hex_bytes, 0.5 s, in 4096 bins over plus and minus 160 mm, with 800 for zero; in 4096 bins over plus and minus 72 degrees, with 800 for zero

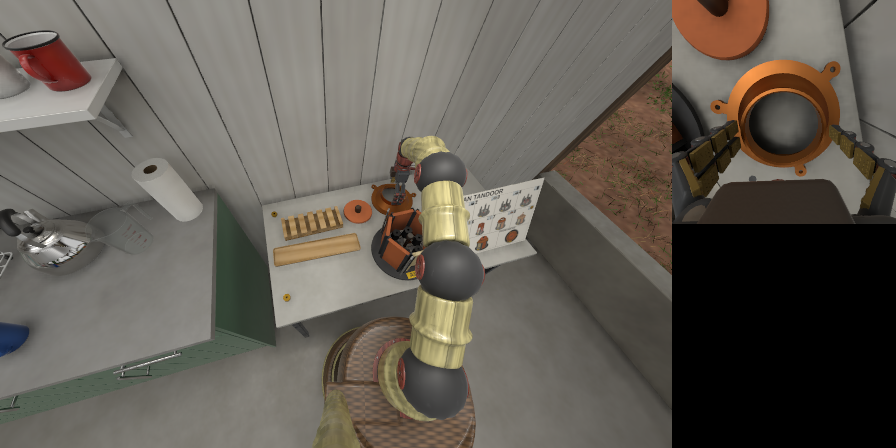R 292 867 738, 0 100 0, 2 0 100, 132. Base. Camera 924, 0 84 54, 100 0 0

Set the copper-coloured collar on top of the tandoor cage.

8047FF89A80080080000A800800800
